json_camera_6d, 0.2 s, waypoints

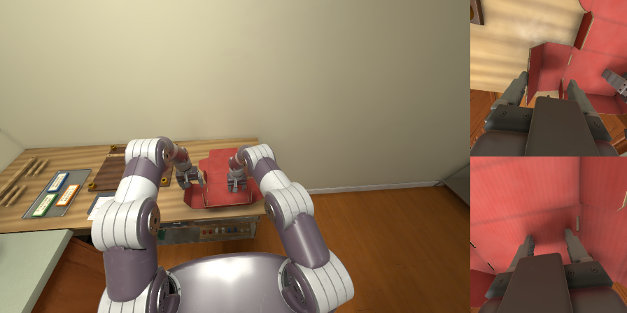R 7 179 957, 0 67 74, 99 -8 7, 64. L -215 146 875, 7 67 74, 99 -12 2, 82. Base. Camera 842, 0 -67 -74
{"right": {"position": [0.007, 0.179, 0.957], "rotation": [-0.102, -0.738, 0.667, 0.995, -0.075, 0.069], "gripper": 0.064}, "left": {"position": [-0.215, 0.146, 0.875], "rotation": [-0.109, -0.735, 0.670, 0.992, -0.124, 0.025], "gripper": 0.082}, "base": [0.000, 0.000, 0.000]}

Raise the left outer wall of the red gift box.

{"right": {"position": [0.008, 0.189, 0.965], "rotation": [-0.103, -0.737, 0.668, 0.995, -0.075, 0.070], "gripper": 0.065}, "left": {"position": [-0.170, 0.123, 0.858], "rotation": [-0.108, -0.730, 0.675, 0.986, -0.163, -0.018], "gripper": 0.077}, "base": [0.000, 0.000, 0.000]}
